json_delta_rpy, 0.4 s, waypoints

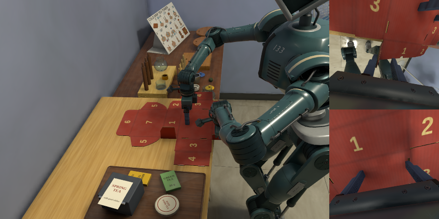R 447 -147 15, 2 0 -100, -8 -100 0, 109. L 307 48 64, -6 -47 -88, -8 -88 47, 36. Base. Camera 403 1023 878, 11 -81 -57, -99 -6 -10

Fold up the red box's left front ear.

{"right": {"position": {"x": -1.2, "y": -0.4, "z": -9.7}, "rotation": {"roll": 0.4, "pitch": 0.0, "yaw": 0.0}}, "left": {"position": {"x": -4.6, "y": -51.3, "z": 4.7}, "rotation": {"roll": 4.0, "pitch": -0.4, "yaw": 0.0}}, "base": {"forward": -0.1, "left": 0.3, "turn_left": 0.0}}
